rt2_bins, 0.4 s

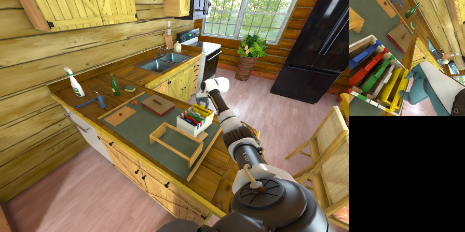R 531 -625 995, 1 -26 -97, 99 16 -3, 20, tips 15 22 124, 14 69 125, 7 45 63, -10 43 56, -22 41 51. Base. Head -36 40. Camera 65 -57 1518, 61 -45 -65, -59 -81 0

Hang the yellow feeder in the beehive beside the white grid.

0 129 129 123 127 129 130 243 128 128 128 128 128 128 128 128 128 128 128 128 128 128 128 128 128 128 128 128
